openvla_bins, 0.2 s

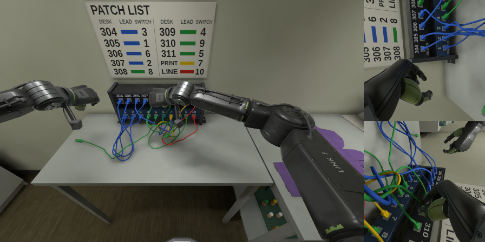R -98 -81 642, -1 -3 100, -100 0 -1, 0, tips 16 38 124, 16 56 125, 7 44 67, -10 40 60, -21 39 54. L -405 -65 586, -55 23 80, -63 52 -58, 16, tips 15 -25 125, 15 -68 125, 6 -44 74, -10 -40 66, -22 -39 60. Base. Head 0 42. Camera 1350, 0 -75 -67

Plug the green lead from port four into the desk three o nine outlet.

127 125 131 130 128 125 0 129 134 125 130 121 125 128 128 127 128 128 127 128 128 127 128 128 127 128 128 128 43 128 128 128 128 128 128 128 128 128 128 128 128 128 128 128 128 128 128 128 128
